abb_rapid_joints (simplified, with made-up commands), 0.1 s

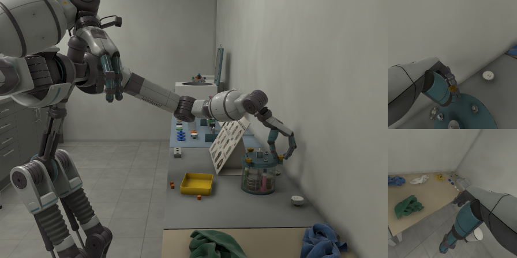R joints 126 81 -72 139 80 -115 90, 460 -386 1298, -1 1 -100, 75 -67 -1, 119, tips 21 -14 152, 30 130 154, 6 130 155. L joints 74 35 -47 84 32 -79 48, 891 262 967, 0 -1 -100, -97 -25 0, 23, tips 27 -38 153, 34 -80 154, 8 -83 154. Torso joints 504. Base. Camera 953 -1177 1417, -29 93 -24, 95 30 1
T_ROB_R: MoveAbsJ [126.4,81.0,-71.7,138.9,79.9,-114.9,89.7], v10, fine, tool0;
T_ROB_R: g_MoveTo 119.0;
T_ROB_R: Set_thumb [21.3,-13.6,151.9];
T_ROB_R: Set_index [29.9,129.6,153.6];
T_ROB_R: Set_middle [5.8,130.3,154.5];
T_ROB_L: MoveAbsJ [74.3,35.4,-47.4,83.5,31.9,-78.5,47.6], v10, fine, tool0;
T_ROB_L: g_MoveTo 23.4;
T_ROB_L: Set_thumb [27.4,-37.8,152.9];
T_ROB_L: Set_index [33.6,-80.5,153.7];
T_ROB_L: Set_middle [8.3,-82.7,154.1];
Set_torso [503.6];
Set_base [0.0,0.0,0.0];

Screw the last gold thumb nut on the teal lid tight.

T_ROB_R: Set_thumb [21.2,-13.5,151.9];
T_ROB_R: Set_index [30.0,129.5,153.6];
T_ROB_R: Set_middle [5.7,130.2,154.5];
T_ROB_L: MoveAbsJ [74.6,33.5,-47.6,83.0,27.0,-83.8,55.4], v80, fine, tool0;
T_ROB_L: Set_thumb [26.9,-37.7,152.4];
T_ROB_L: Set_index [33.6,-79.5,153.6];
T_ROB_L: Set_middle [8.3,-82.1,154.1];
Set_base [0.0,-0.1,0.0];
